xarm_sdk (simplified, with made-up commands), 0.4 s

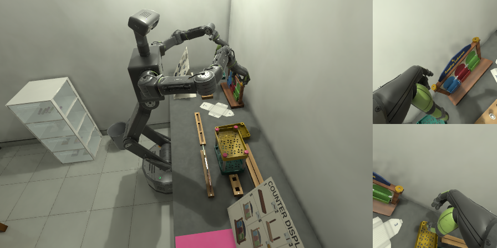R 565 -110 291, -1 -1 -100, 99 -16 -1, 39, tips 15 20 124, 23 74 125, 7 74 125, -10 40 66, -21 39 59. L 557 279 292, 0 0 -100, -97 26 0, 72, tips 15 12 123, 15 -106 124, 6 -43 74, -10 -40 66, -22 -39 59. Base. Camera 205 -1074 925, 1 72 -69, 99 -9 -8
right.set_servo_cartesian([565.2, -110.3, 291.3, -179.4, 0.5, 80.6])
right.set_gripper_position(347)
right.move_thumb(14.6, 19.9, 124.0)
right.move_index(23.4, 74.0, 125.2)
right.move_middle(6.6, 74.2, 125.4)
right.move_ring(-10.0, 40.0, 65.9)
right.move_little(-21.1, 38.9, 59.4)
left.set_servo_cartesian([557.1, 279.2, 291.8, -179.9, -0.2, -105.1])
left.set_gripper_position(635)
left.move_thumb(15.1, 12.1, 122.9)
left.move_index(15.4, -106.2, 123.5)
left.move_middle(6.1, -43.1, 74.0)
left.move_ring(-10.3, -40.2, 65.8)
left.move_little(-21.7, -39.4, 59.4)
base.move(0.0, 0.0, 0.0)

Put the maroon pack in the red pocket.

right.set_servo_cartesian([565.0, -110.4, 291.2, -179.4, 0.5, 80.7])
right.set_gripper_position(349)
right.move_thumb(14.7, 19.7, 124.0)
right.move_index(23.4, 74.1, 125.1)
right.move_ring(-10.2, 39.6, 65.3)
right.move_little(-20.9, 39.0, 58.6)
left.set_servo_cartesian([556.9, 279.1, 291.8, -179.9, -0.1, -105.1])
left.set_gripper_position(631)
left.move_thumb(14.7, 11.8, 122.4)
left.move_index(15.8, -105.8, 123.7)
left.move_middle(6.0, -43.2, 74.6)
left.move_ring(-10.3, -40.1, 65.8)
left.move_little(-21.3, -39.5, 59.2)
base.move(-27.9, -65.0, 0.1)
